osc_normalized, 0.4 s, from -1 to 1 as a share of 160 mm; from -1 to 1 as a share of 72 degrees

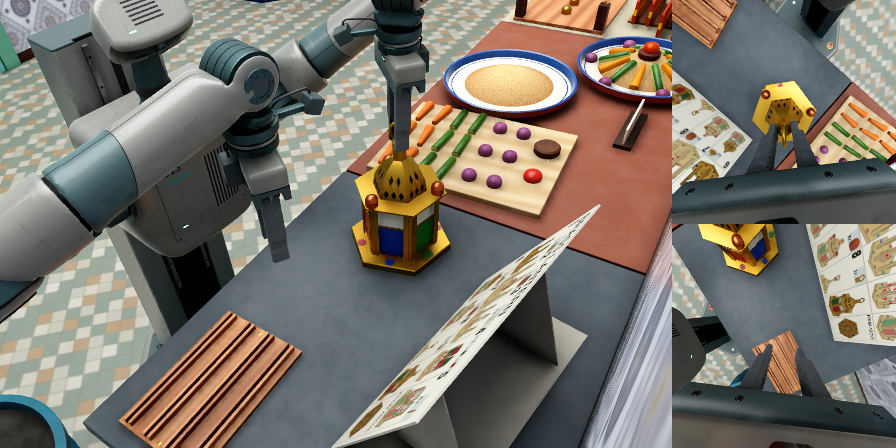R 454 -98 240, 0 0 -100, 88 -47 0, 42. L 442 212 239, 0 0 -100, -80 60 0, 25. Base. Camera 939 -449 794, -53 52 -67, 75 66 -8

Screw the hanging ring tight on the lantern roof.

[0.001, 0.002, 0.000, 0.000, 0.000, 0.000, 0.34, -0.001, 0.002, -0.001, -0.001, 0.001, -0.209, 0.73, 0.000, 0.000, 0.000]
